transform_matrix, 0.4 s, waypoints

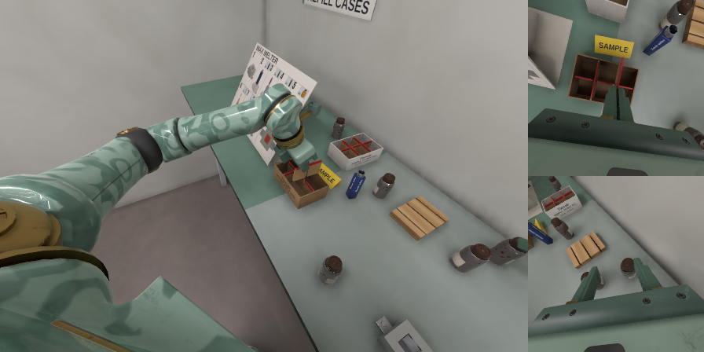R 576 -325 978, 64 40 -66, 54 -84 0, 61. L 546 165 968, 36 -22 -90, -53 -85 0, 2. Base. Camera 139 41 1363, 59 36 -73, 52 -85 0
right matrix: 0.552 0.535 0.639 0.576 0.354 -0.845 0.401 -0.325 0.755 0.005 -0.656 0.978; gripper: 0.061
left matrix: 0.769 -0.527 0.363 0.546 -0.477 -0.850 -0.224 0.165 0.426 -0.001 -0.905 0.968; gripper: 0.002
base: 0.000 0.000 0.000

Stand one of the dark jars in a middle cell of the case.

right matrix: 0.562 0.504 0.656 0.588 0.339 -0.864 0.373 -0.340 0.754 0.013 -0.656 0.974
left matrix: 0.769 -0.527 0.362 0.546 -0.477 -0.850 -0.224 0.165 0.426 -0.001 -0.905 0.968; gripper: 0.000
